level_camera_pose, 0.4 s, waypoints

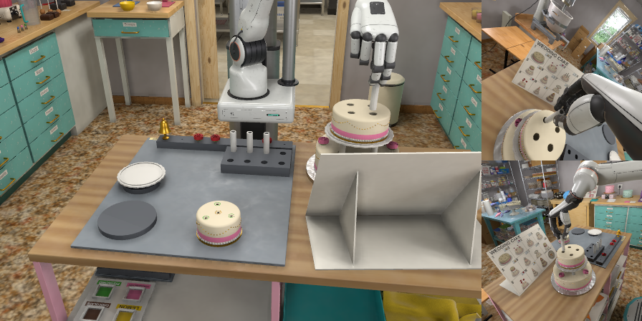R 338 391 1099, 0 100 0, -8 0 -100, 7, tips 22 52 176, 33 81 178, 8 80 178, -15 61 79, -31 60 73. Base. Camera 694, -1 50 87, 100 2 0
R584598525500600500492500400007t500500500i500500500m500500500r500500500l500500500 B500500500

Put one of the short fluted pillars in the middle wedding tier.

R585600524500600500492500400000t499506499i499497499m500497499r500500499l501499501
